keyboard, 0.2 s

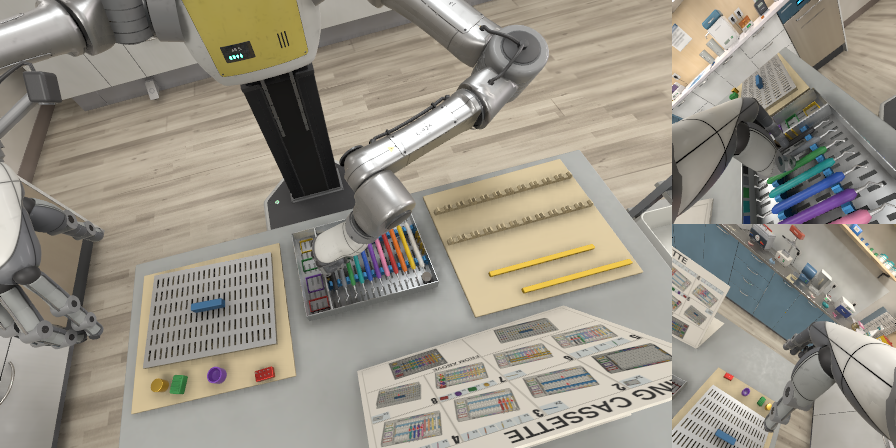R -329 326 136, 0 100 0, 21 0 -98, 104, tips 9 -10 133, 25 112 135, 7 113 135, -11 113 131. L -96 683 291, 1 100 0, 97 0 23, 6, tips 16 -34 134, 16 -67 136, 7 -46 80, -11 -44 71. Base. Camera 721, -13 87 48, 99 15 0

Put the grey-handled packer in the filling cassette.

L> r6 x1
